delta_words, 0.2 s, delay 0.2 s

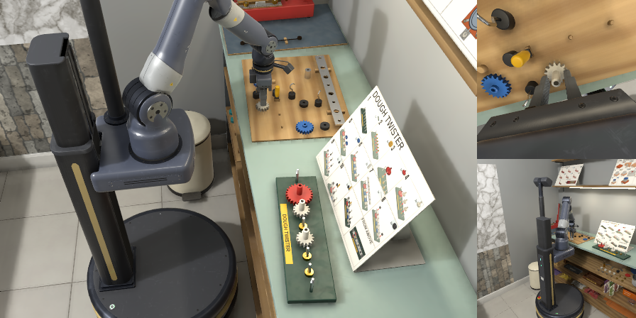R 60 1113 1390, 0 100 0, 4 0 -100, 28. Base. Camera 1162, -1 71 70, 100 2 0

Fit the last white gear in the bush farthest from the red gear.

R down 14 tipaway 0 B500500500
